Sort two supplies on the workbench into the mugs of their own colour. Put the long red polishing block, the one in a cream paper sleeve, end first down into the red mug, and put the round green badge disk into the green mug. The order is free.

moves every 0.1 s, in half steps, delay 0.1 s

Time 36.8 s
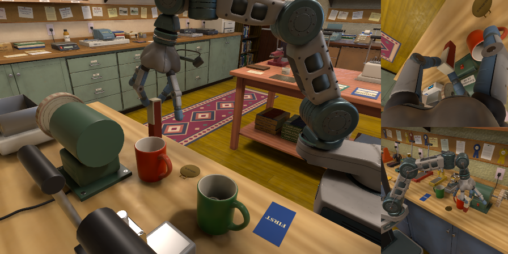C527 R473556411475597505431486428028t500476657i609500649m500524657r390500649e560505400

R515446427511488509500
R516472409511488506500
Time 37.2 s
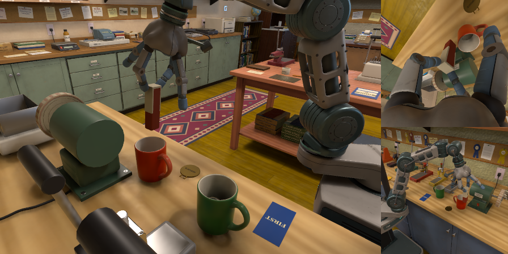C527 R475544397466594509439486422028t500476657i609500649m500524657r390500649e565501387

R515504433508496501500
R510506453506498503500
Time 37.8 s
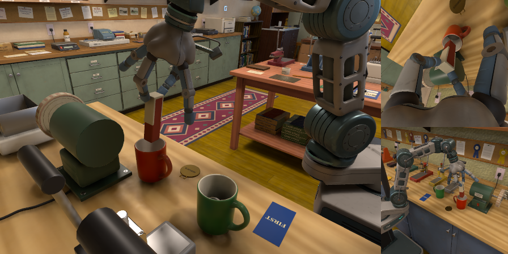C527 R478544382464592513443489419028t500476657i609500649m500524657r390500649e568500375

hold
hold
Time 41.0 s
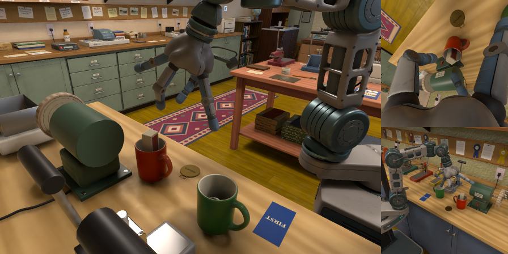C527 R489549387463592513444489418052t500464657i624500638m500535657r376500639e582497384

hold
hold
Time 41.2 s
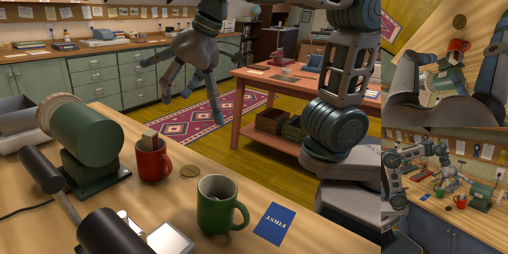C527 R491547389463592513444489418052t500464657i624500638m500535657r376500639e584497385

hold
hold
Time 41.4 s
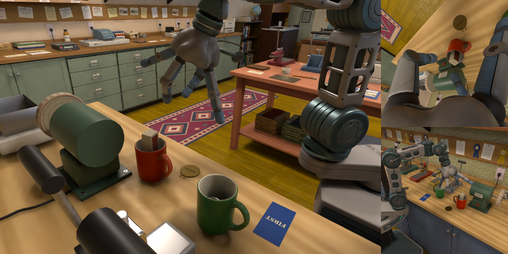C527 R491547389464592513444489418052t500464657i624500638m500535657r376500639e584497385

hold
hold
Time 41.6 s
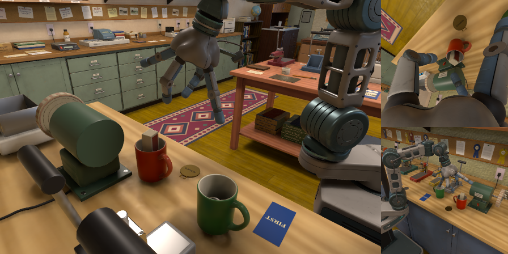C527 R492547389464592513444489418052t500464657i624500638m500535657r376500639e584497385

hold
hold
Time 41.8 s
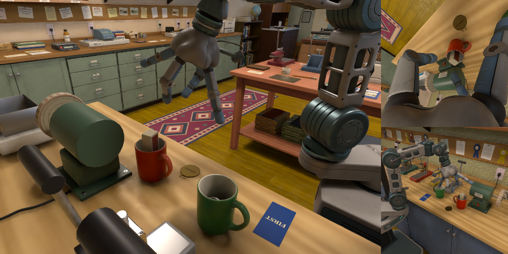C527 R491547389464592513444490418052t500464657i624500638m500535657r376500639e584497385

hold
hold
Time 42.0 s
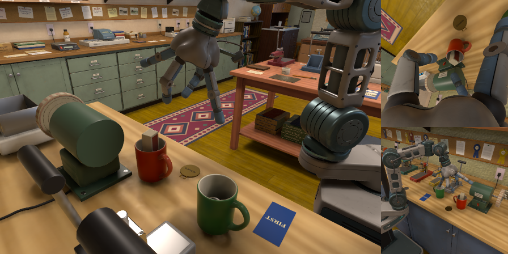C527 R491547389464592513444490418052t500464657i624500638m500535657r376500639e584497385

hold
hold
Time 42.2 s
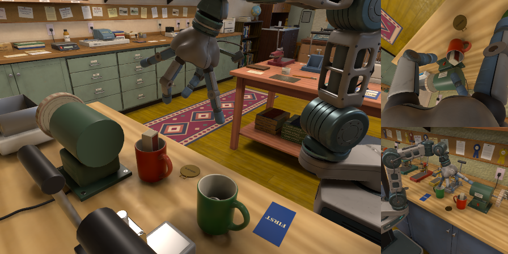C527 R491547389464592513444490418052t500464657i624500638m500535657r376500639e584497385

done
